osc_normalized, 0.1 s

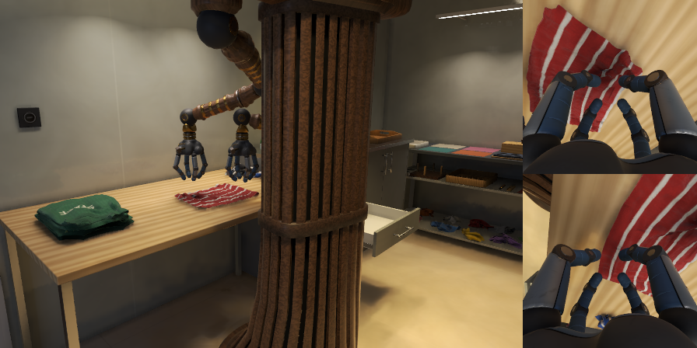R 482 -82 915, 0 0 -100, 99 -16 0, 52, tips 0 -36 179, 36 0 179, 0 36 179, -36 0 179. L 642 110 914, 0 0 -100, 11 99 0, 51, tips 0 36 179, 36 0 179, 0 -35 179, -36 0 179. Base. Camera -989 799 1319, 81 -54 -22, -56 -83 0

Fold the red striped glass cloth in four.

[-0.007, 0.039, -0.013, -0.006, 0.003, -0.070, 0.46, 0.000, 0.000, 0.000, 0.000, 0.000, 0.000, 0.000, 0.000, 0.000, 0.000, 0.000, 0.000, 0.039, -0.054, -0.014, 0.002, -0.005, -0.076, 0.47, 0.000, 0.000, 0.000, 0.000, 0.000, 0.000, 0.000, 0.000, 0.000, 0.000, 0.000, 0.000, 0.000, 0.000, 0.000]
